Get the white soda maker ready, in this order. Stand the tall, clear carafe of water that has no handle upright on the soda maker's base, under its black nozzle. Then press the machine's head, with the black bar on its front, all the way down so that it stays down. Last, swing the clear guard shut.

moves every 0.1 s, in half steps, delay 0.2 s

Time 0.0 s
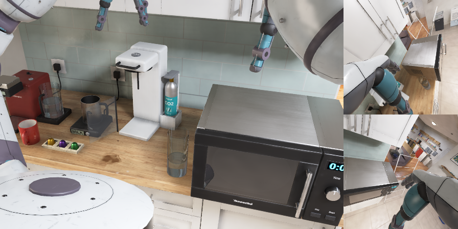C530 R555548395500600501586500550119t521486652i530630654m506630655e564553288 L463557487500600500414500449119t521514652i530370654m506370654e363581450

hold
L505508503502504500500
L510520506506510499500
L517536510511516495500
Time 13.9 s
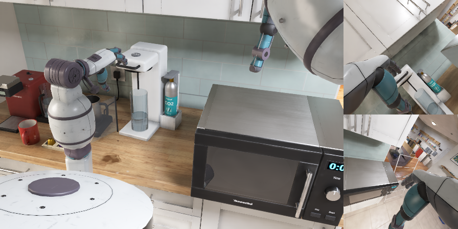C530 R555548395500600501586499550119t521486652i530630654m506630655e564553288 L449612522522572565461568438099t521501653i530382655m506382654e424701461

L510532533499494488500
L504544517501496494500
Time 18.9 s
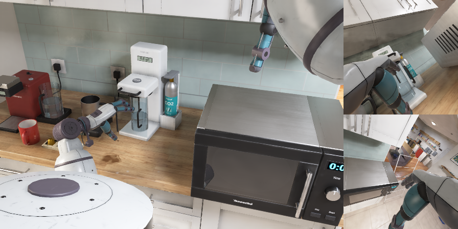C530 R555548394500600501586499550119t521486652i530630654m506630655e564553288 L449673533550566556455575451119t521514651i530370654m506375655e436738422

Lm499492499
Lm499491499
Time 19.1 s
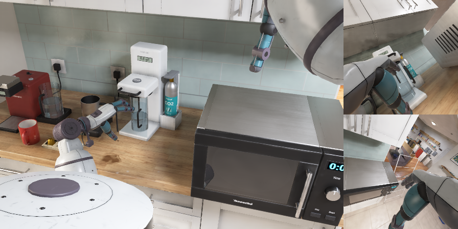C530 R555548395500600501586499550119t521486652i530630654m506630655e564553288 L449673533550566556456575451119t521514651i530370654m506375655e436738421

L500504502m499490499
L493498489m499489499
L483490471m499489499e493502496
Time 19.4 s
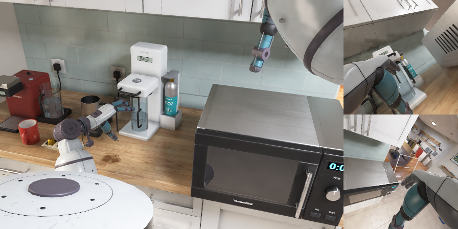C530 R555548395500600501586499550119t521486652i530630654m506630655e564553288 L449673533550566556456575451119t521514651i530370654m506374655e436738421

L470482454m499493499e488504493
L463476441m500503501e482506492
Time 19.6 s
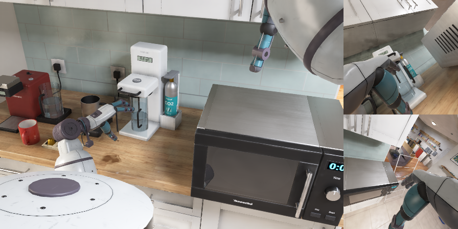C530 R555548395500600501586500550119t521486652i530630654m506630655e564553288 L448673532550567556455575451119t521514651i530370654m505366654e435738421

L461476440m501506501e480506493
L464480443e480506495
